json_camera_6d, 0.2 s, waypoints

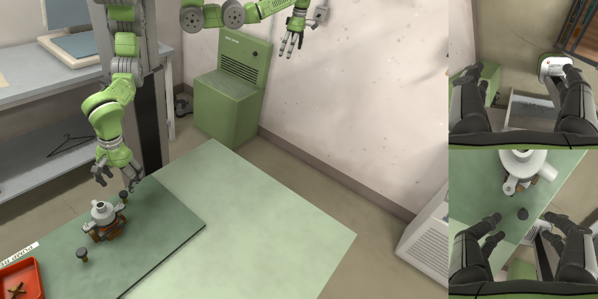R -313 97 824, -8 76 65, -98 -19 10, 70, tips 19 -43 146, 18 43 146, -18 43 146, -18 -43 146. L 308 -461 1268, -8 75 65, -52 53 -67, 126, tips 18 74 147, 18 -74 147, -18 -74 147, -18 74 147. Base. Camera 745, 8 -75 -65
{"right": {"position": [-0.313, 0.097, 0.824], "rotation": [-0.200, 0.623, -0.756, -0.976, -0.191, 0.101], "gripper": 0.070, "thumb": [0.019, -0.043, 0.146], "index": [0.018, 0.043, 0.146], "middle": [-0.018, 0.043, 0.146], "ring": [-0.018, -0.043, 0.146]}, "left": {"position": [0.308, -0.461, 1.268], "rotation": [0.852, 0.392, -0.346, -0.517, 0.529, -0.673], "gripper": 0.126, "thumb": [0.018, 0.074, 0.147], "index": [0.018, -0.074, 0.147], "middle": [-0.018, -0.074, 0.147], "ring": [-0.018, 0.074, 0.147]}, "base": [0.000, 0.000, 0.000]}

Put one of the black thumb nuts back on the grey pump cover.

{"right": {"position": [-0.311, 0.099, 0.842], "rotation": [-0.142, 0.640, -0.755, -0.987, -0.149, 0.059], "gripper": 0.071, "thumb": [0.019, -0.043, 0.146], "index": [0.018, 0.043, 0.146], "middle": [-0.018, 0.043, 0.146], "ring": [-0.018, -0.043, 0.146]}, "left": {"position": [0.308, -0.461, 1.267], "rotation": [0.852, 0.391, -0.347, -0.517, 0.530, -0.673], "gripper": 0.126, "thumb": [0.018, 0.074, 0.147], "index": [0.018, -0.074, 0.147], "middle": [-0.018, -0.074, 0.147], "ring": [-0.018, 0.074, 0.147]}, "base": [0.000, 0.000, 0.000]}
